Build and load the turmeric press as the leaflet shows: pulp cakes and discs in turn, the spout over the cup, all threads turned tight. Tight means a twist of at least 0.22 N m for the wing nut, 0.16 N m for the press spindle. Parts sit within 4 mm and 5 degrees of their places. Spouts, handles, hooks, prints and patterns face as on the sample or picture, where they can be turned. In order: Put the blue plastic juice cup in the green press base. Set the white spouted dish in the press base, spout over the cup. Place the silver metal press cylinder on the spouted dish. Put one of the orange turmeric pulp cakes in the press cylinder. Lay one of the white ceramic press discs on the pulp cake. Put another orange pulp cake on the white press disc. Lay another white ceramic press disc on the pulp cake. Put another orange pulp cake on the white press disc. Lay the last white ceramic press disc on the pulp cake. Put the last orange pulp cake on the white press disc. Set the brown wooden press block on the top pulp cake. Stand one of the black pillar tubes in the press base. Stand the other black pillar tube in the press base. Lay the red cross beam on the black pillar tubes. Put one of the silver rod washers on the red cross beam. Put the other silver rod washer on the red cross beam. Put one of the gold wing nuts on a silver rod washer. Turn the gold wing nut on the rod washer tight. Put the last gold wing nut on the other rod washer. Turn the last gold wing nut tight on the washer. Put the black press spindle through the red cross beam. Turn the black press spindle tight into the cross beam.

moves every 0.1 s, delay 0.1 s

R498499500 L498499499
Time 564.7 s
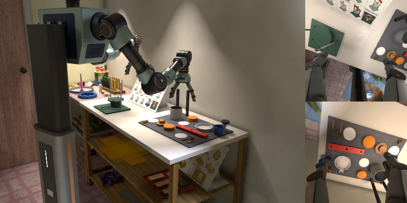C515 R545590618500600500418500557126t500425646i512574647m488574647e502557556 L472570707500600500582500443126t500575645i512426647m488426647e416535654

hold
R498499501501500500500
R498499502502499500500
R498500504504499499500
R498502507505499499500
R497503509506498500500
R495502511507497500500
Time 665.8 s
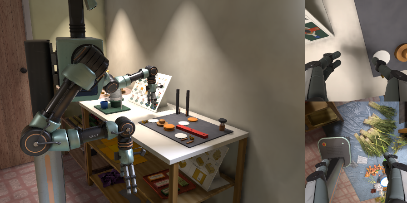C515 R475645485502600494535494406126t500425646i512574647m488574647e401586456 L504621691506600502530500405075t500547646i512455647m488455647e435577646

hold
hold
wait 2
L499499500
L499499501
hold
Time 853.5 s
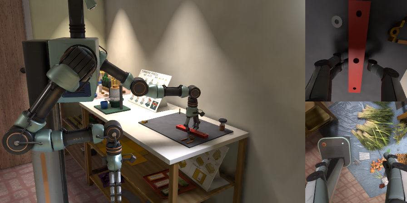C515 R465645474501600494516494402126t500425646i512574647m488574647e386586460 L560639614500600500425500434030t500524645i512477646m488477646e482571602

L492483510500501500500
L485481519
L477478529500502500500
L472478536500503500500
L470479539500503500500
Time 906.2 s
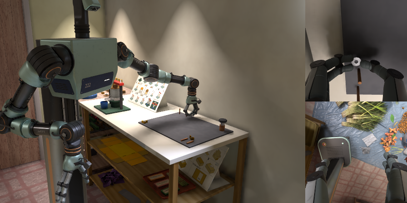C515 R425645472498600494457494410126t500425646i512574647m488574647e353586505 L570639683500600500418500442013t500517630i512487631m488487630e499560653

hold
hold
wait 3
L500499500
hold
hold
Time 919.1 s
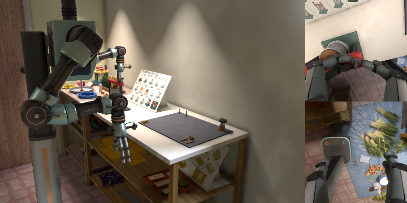C515 R466626510503600494542494410126t500425646i512574647m488574647e395568475 L444591726500600500526500403025t500522630i512480631m488480631e381547680

hold
L499498498
L499494498
L499489499
L500482499
L500477498
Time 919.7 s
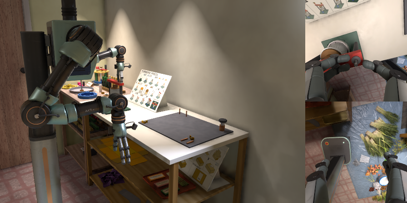C515 R466626510503600494542494410126t500425646i512574647m488574647e395568475 L444588726500600500526500403026t500522630i512479631m488479631e380545681

L499479498
L499486499
L500492499
hold
hold
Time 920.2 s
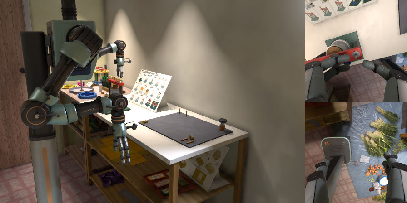C515 R466626510503600494542494410126t500425646i512574647m488574647e395568475 L444580726500600500526500403026t500522630i512479631m488479631e381543682

hold
L499499498
Lt500506506i500494505m500494506
Lt500521515i500478514m500478515
Lt500536517i500459516m500459516
Lt500541510i500455509m500455509
hold
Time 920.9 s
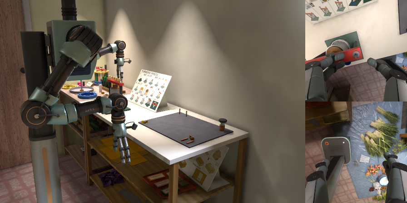C515 R466626510503600494542494410126t500425646i512574647m488574647e395568475 L444581726500600500526500403083t500549647i512449648m488450648e381543682

Lt500519498i500485498m500484498
Li500495499
hold
Lt500496500i500504500m500504500
L500493498t500488500i500512500m500512500
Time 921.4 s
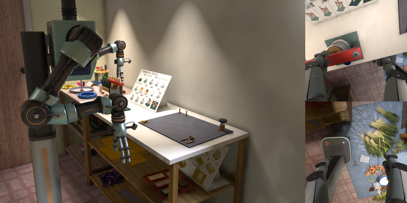C515 R466626510503600494542494410126t500425646i512574647m488574647e395568475 L444581726500600500526500403126t500575646i512426647m488426647e381543682

L501488496500501500500i500512500
L508487485501501498500t500490499i500511499m500510499
L516490473503502497500t500493499i500511499m500510499
L523495461505502496500t500494500i500512500m500511500
L527501454504502496500t500495500i500513500m500512500
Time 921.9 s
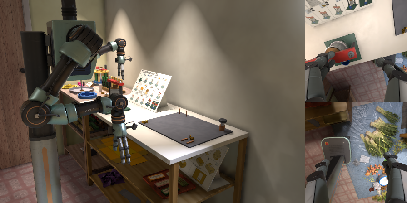C515 R466626510503600494542494410126t500425646i512574647m488574647e395568475 L448576719503600503524502403098t500559646i512445646m488444646e380544681

L528513453503502496500t500494500i500513500m500513500
L526524457502502497500t500492500i500512500m500512500
L524532460502503499500t500491500i500512500m500512500
L523534462t500491500i500512500m500512500
L523535462500502500500t500491500i500512500m500512500
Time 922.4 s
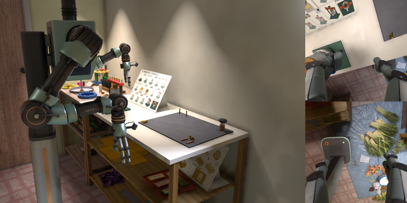C515 R466626510503600494542494410126t500425646i512574647m488574647e395568475 L462588696508599508520506402070t500549646i512463646m488462647e390564667

L523535462500502500500t500491500i500512500m500512500
L522535463500503500500t500490500i500506500m500511500
L522534463499503501500t500488500i500505500m500505500
L523535463498502502500t500488500i500503500m500504500
L523535463498502502500t500488500i500503500
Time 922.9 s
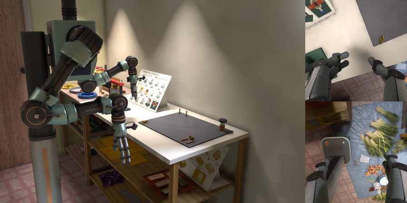C515 R466627510503600494542494410126t500425646i512574647m488574647e395568475 L475607676507600506516505401041t500534646i512476646m488476647e404579642

L522534464498502502500t500497499i500503499m500505499
L522534464497502503500t500491497i500509498m500509498
L520531468497502503500t500497499i500501500m500501500
L516525474498502502500t500492498i500503499m500503499
L511518481498502502500t500500501i500496501m500496501
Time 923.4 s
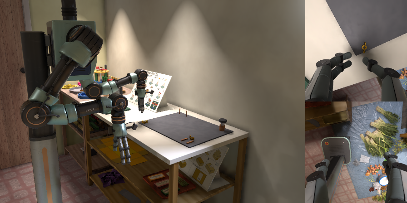C515 R466627510503600495542494410126t500425646i512574647m488574647e395568475 L487625658501600501512501401024t500523644i512481646m488482646e415581623

L506510489i500497501
L502505495
hold
hold
L499499500
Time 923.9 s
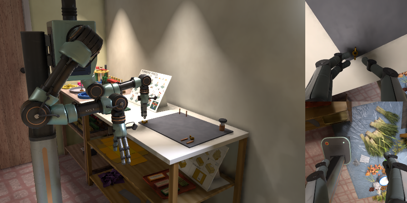C515 R466627510503600495542494410126t500425646i512574647m488574647e395568475 L489630654500600500511500401027t500522645i512479646m488479646e417581621

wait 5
L498499500
hold
hold
L499499500
hold
L500502500
L500506500
L500512500
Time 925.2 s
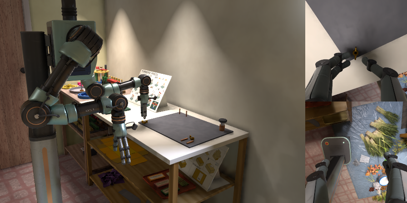C515 R466627510503600495542494410126t500425646i512574647m488574647e395568475 L489631654500600500511500401027t500522645i512479646m488479646e417581621

L499517501
L499518501
L499514500
L499509499
hold
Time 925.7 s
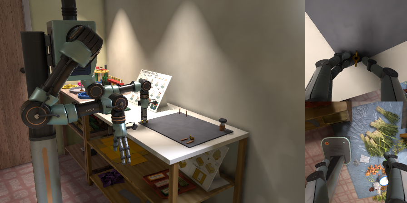C515 R466627510503600495542494410126t500425646i512574647m488574647e395568475 L489639654500600500511500401027t500522645i512479646m488479646e417581622

hold
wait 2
Lt500496500i500504500m500504500
hold
Li500505500m500505500
Lt500496500i500505500m500505500
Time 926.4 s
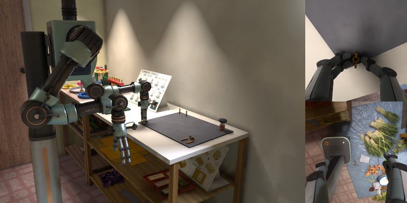C515 R466627510503600495542494410126t500425646i512574647m488574647e395568475 L489640654500600500511500401020t500519645i512482646m488482646e417581622

Li500505500m500505500
Lt500496500i500505500m500505500
Lt500496500i500505500m500505500
Li500505500m500505500
Lt500502500i500499500m500505500
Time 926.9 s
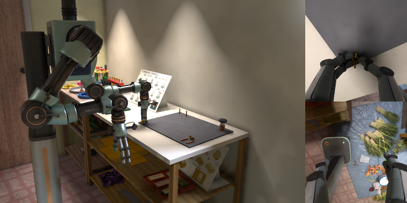C515 R466627510503600495542494410126t500425646i512574647m488574647e395568475 L489639654500600500511500401011t500515645i512487647m488488647e417581622

Lt500498499i500502499m500501499
Lt500494498i500504498m500502498
Lt500493498
L500496500t500495498m500502499
L499491500t500496499
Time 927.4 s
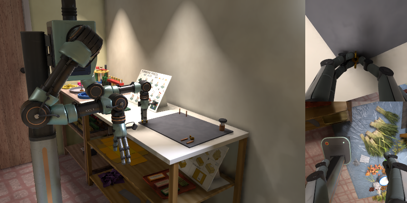C515 R466627510503600495542494410126t500425646i512574647m488574647e395568475 L489639654500600500511500401010t500514645i512487646m488489646e417581622

L497484503500498500500
L491478509500494500500
L484474517500489500500
L477471525500484500500
L473471529500482500500t500495498m500503499
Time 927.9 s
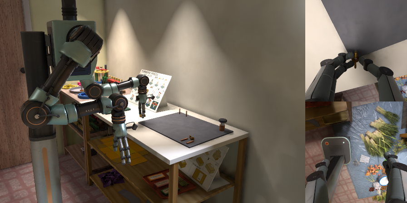C515 R466627509503600495542494410126t500425646i512574647m488574647e395568475 L484628661500600500526500403010t500515645i512487646m488489646e412581627

L472470531500481500500
L473470530499481500500i500505499
L473470530499481500500t500495498
L473470531500480501500i500505498
L474471530500481501500m500504499
